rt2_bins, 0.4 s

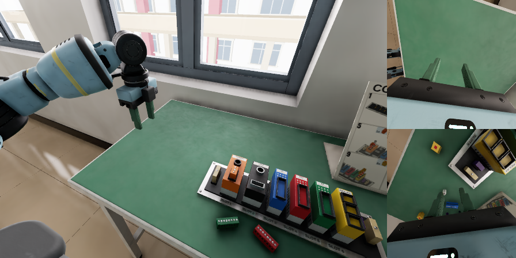R 507 -321 116, 0 1 -100, 60 80 1, 37. L 550 359 147, 1 0 -100, 100 -1 1, 53. Base. Camera 219 36 439, 73 34 -60, 42 -91 0

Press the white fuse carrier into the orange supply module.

0 128 95 120 127 129 146 170 128 128 128 128 128 128 132 128 128 128
